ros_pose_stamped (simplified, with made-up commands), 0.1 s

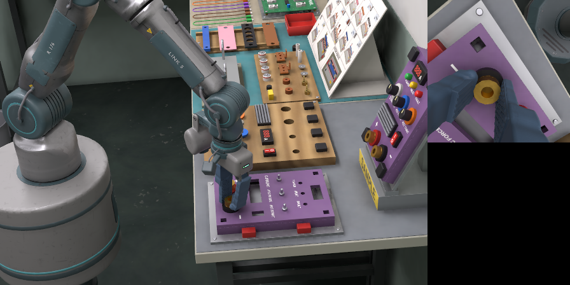R 383 -329 858, -3 8 -100, -35 93 9, 25. Base. Camera 1 -1546 1827, 24 81 -54, 94 -33 -7
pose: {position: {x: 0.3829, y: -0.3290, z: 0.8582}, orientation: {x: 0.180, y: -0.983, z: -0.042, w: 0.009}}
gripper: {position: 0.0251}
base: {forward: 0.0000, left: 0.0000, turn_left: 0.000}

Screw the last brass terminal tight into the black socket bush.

pose: {position: {x: 0.3892, y: -0.3287, z: 0.8578}, orientation: {x: -0.076, y: -0.996, z: -0.040, w: -0.007}}
gripper: {position: 0.0143}
